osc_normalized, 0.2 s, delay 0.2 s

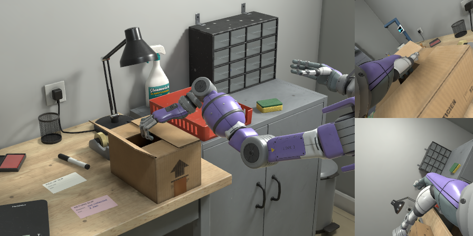R 476 36 357, 48 86 17, 88 -48 -8, 96, tips 15 -12 123, 21 106 124, 4 106 125, -13 107 122. L 628 472 148, 6 27 -96, -22 -94 -27, 0, tips 64 -96 80, 23 -80 105, 5 -84 111, -14 -78 105. Camera -928 1204 998, 81 -42 -41, -47 -88 -2

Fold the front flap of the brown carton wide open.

[0.000, 0.000, 0.000, 0.000, 0.000, 0.000, -1.00, 0.000, 0.000, 0.000, 0.000, 0.000, 0.000, 0.000, 0.000, 0.000, 0.000, 0.000, 0.000, 0.008, -0.056, -0.021, 0.000, 0.000, 0.000, 1.00, 0.000, 0.000, 0.000, 0.000, 0.000, 0.000, 0.000, 0.000, 0.000, 0.000, 0.000, 0.000]
